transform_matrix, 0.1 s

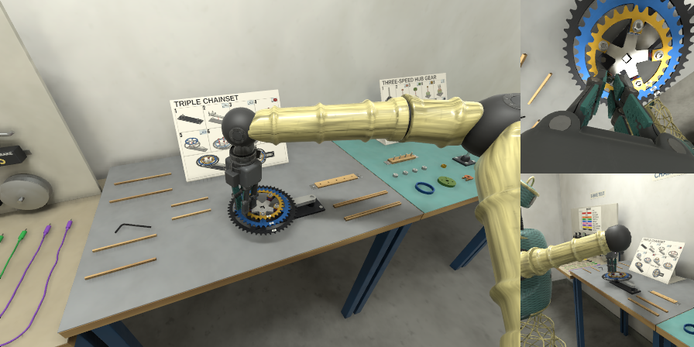R 600 72 939, 0 0 -100, -63 -77 0, 14. Base. Camera 137 5 1383, 81 5 -59, 6 -100 0
matrix: 0.773 -0.635 0.003 0.600 -0.635 -0.773 -0.005 0.072 0.005 0.002 -1.000 0.939; gripper: 0.014
base: 0.000 0.000 0.000

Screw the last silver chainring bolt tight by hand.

matrix: 0.973 -0.232 0.004 0.599 -0.232 -0.973 -0.003 0.068 0.005 0.002 -1.000 0.938
